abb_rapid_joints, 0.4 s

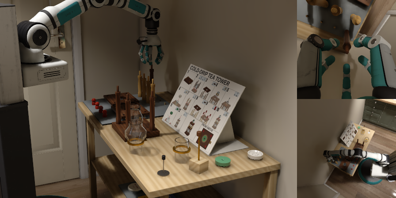R joints -7 60 52 0 69 -36, 769 93 205, -1 0 -100, 73 69 -1, 58, tips 0 -37 146, 35 -11 146, 22 30 147, -21 30 147, -35 -11 147. Torso joints 682. Base. Camera -603 -1648 715, 58 75 -31, 79 -61 0
MoveAbsJ [-7.4,59.7,52.2,0.2,68.5,-36.1], vmax, fine, tool0;
g_MoveTo 57.7;
Set_thumb [0.0,-36.9,146.3];
Set_index [35.3,-11.1,146.4];
Set_middle [21.7,29.7,146.6];
Set_ring [-21.4,30.0,146.7];
Set_little [-34.6,-11.1,146.8];
Set_torso [681.9];
Set_base [0.0,0.0,0.0];

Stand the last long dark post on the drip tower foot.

MoveAbsJ [-7.6,60.6,51.5,-0.1,68.0,-36.3], vmax, fine, tool0;
g_MoveTo 58.0;
Set_thumb [0.0,-36.4,146.0];
Set_index [34.7,-10.8,146.5];
Set_middle [21.5,29.7,146.5];
Set_ring [-21.4,30.1,146.7];
Set_little [-34.6,-11.2,146.7];
Set_base [-0.1,0.1,0.0];
